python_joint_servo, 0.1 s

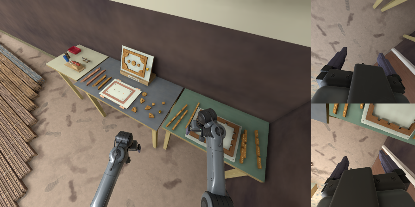R joints 20 -5 9 85 -29 -106 21, 533 -232 1157, 0 0 -100, 0 -100 0, 94. L joints 1 0 -12 95 2 -96 9, 433 169 1074, 0 0 -100, 0 -100 0, 94. Torso joints 771. Base. Head 3 55. Camera 232 3 1894, 57 3 -82, 5 -100 0
right.servo_j([0.342, -0.086, 0.151, 1.487, -0.501, -1.849, 0.371])
right.gripper.move(0.094)
left.servo_j([0.017, -0.001, -0.206, 1.657, 0.041, -1.673, 0.165])
left.gripper.move(0.094)
torso.move(0.771)
base.move(0.000, 0.000, 0.000)
head.move(0.047, 0.966)

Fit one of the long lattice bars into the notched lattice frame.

right.servo_j([0.344, -0.085, 0.153, 1.486, -0.502, -1.847, 0.369])
left.servo_j([0.021, -0.001, -0.208, 1.654, 0.042, -1.672, 0.167])
base.move(0.005, -0.005, 0.022)
